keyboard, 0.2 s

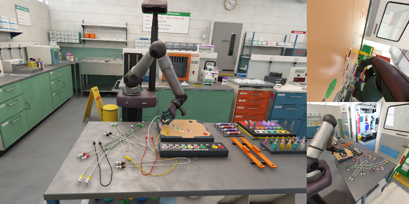R 60 439 1016, -85 48 -23, 25 -2 -97, 0, tips 17 36 106, 23 56 108, 7 45 63, -10 43 56, -22 42 51. Base. Camera 506, 1 30 95, 100 -5 0

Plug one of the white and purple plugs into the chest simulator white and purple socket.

-
